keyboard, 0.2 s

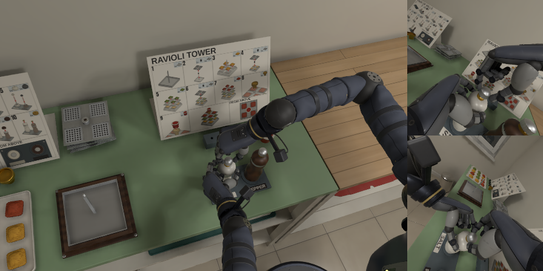R 131 830 426, 0 100 0, -99 0 -14, 13, tips 15 25 124, 16 64 125, 7 43 74, -10 40 66, -21 39 60. L 130 874 423, 41 45 79, 89 0 -46, 31, tips 16 -14 124, 15 -75 125, 7 -45 63, -10 -43 56, -22 -42 51. Base. Camera 1015, 6 85 52, 100 -7 0

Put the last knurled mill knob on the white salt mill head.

R> x2 thumb 0 2 0 L> x15
